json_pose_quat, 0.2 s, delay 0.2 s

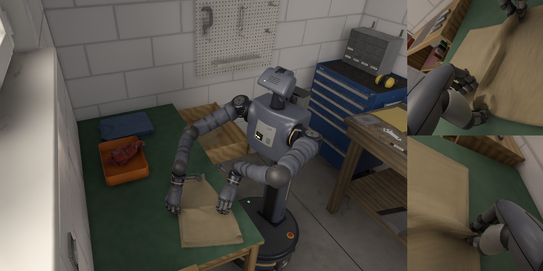R 648 -62 185, -2 -1 -100, 82 58 -2, 0, tips 13 37 124, 22 51 126, 4 52 127, -12 47 121, -28 49 109. L 455 60 184, 8 3 -100, -94 -33 -9, 46, tips 15 -17 124, 21 -77 125, 4 -78 125, -13 -78 122, -27 -80 109. Base. Camera 1172 766 1333, -52 -63 -58, -77 63 1
{"right": {"position": [0.648, -0.062, 0.185], "rotation": [0.006, -0.461, -0.888, 0.007], "gripper": 0.000, "thumb": [0.013, 0.037, 0.124], "index": [0.022, 0.051, 0.126], "middle": [0.004, 0.052, 0.127], "ring": [-0.012, 0.047, 0.121], "little": [-0.028, 0.049, 0.109]}, "left": {"position": [0.455, 0.060, 0.184], "rotation": [0.036, -0.814, 0.580, -0.024], "gripper": 0.046, "thumb": [0.015, -0.017, 0.124], "index": [0.021, -0.077, 0.125], "middle": [0.004, -0.078, 0.125], "ring": [-0.013, -0.078, 0.122], "little": [-0.027, -0.080, 0.109]}, "base": [0.000, 0.000, 0.000]}

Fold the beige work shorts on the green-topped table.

{"right": {"position": [0.649, -0.064, 0.181], "rotation": [0.007, -0.461, -0.887, 0.009], "thumb": [0.019, 0.069, 0.108], "index": [0.018, 0.030, 0.116], "middle": [0.005, 0.038, 0.120], "ring": [-0.013, 0.047, 0.121], "little": [-0.028, 0.050, 0.109]}, "left": {"position": [0.455, 0.060, 0.182], "rotation": [0.038, -0.814, 0.579, -0.028], "thumb": [0.015, -0.016, 0.124]}}
